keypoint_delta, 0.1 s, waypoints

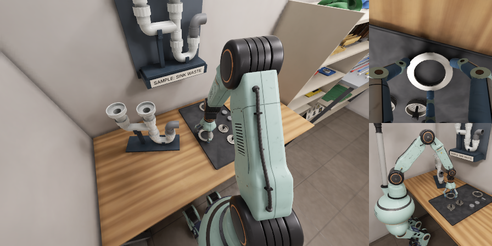R 136 688 467, 0 100 -1, -17 1 99, 90, tips 0 -54 147, 45 25 146, -47 27 147. Base. Camera 708, 0 78 63, 100 0 0

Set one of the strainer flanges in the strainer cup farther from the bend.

R500500501498499513502501484t500501500i496498500m504498500 B499500500
